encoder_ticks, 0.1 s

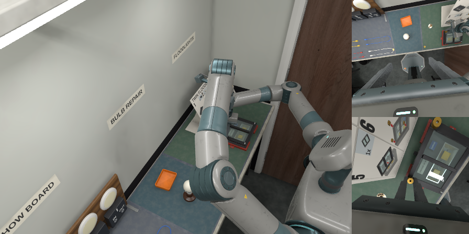R joints 76 62 -80 104 83 -89 117, 568 -406 55, 0 0 -100, -97 -25 0, 21. L joints 140 12 -92 80 -43 105 -106, 460 -7 547, 0 0 -100, 0 -100 0, 128. Torso joints 657. Base. Camera 208 673 1329, 38 -60 -71, -87 -49 -6
2917,2757,1134,3236,2997,1033,3380,21,3636,2183,1003,2958,1562,3245,843,128,657,0,0,2048

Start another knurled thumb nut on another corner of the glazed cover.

2918,2758,1133,3234,2998,1035,3797,15,3636,2182,1004,2956,1563,3246,842,128,656,0,0,2048
